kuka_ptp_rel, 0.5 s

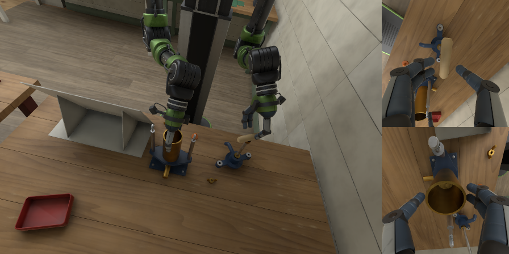R joints -30 11 98 -21 -74 -148, 535 1 191, 0 0 -100, -100 4 0, 81, tips 0 -49 146, 12 48 147, -12 48 147. L joints 0 -9 129 -23 -75 -153, 468 273 255, 14 8 -99, 85 49 17, 40, tips 0 29 145, 12 -29 147, -12 -28 147. Torso joints 724. Base. Camera 903 57 742, -62 0 -79, -18 97 14

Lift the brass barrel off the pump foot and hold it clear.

R: GRIP(66.9)
R: SET_thumb({thumb_x 0.0, thumb_y 7.3, thumb_z 0.0})
R: SET_index({index_x 0.0, index_y -9.2, index_z 0.0})
R: SET_middle({middle_x 0.0, middle_y -8.1, middle_z 0.0})
L: GRIP(59.3)
L: SET_thumb({thumb_x 0.0, thumb_y 10.2, thumb_z 0.0})
L: SET_index({index_x 0.0, index_y -9.0, index_z -0.1})
L: SET_middle({middle_x 0.0, middle_y -9.6, middle_z 0.7})
